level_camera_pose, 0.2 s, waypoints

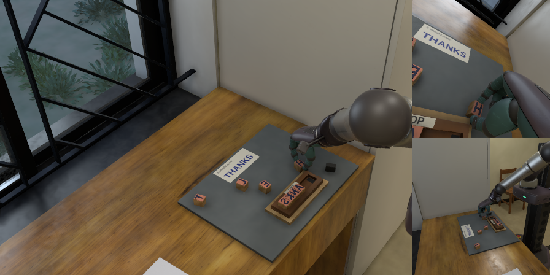R 194 1004 1055, -3 100 4, -54 -5 84, 11, tips 15 28 125, 15 65 126, 7 44 72, -10 40 64, -21 39 58. Camera 1040, -4 65 76, 100 6 0
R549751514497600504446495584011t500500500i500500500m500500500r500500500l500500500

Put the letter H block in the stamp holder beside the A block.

R548739507502600498437503578000t501510498i501492498m500500496r500500496l501501496
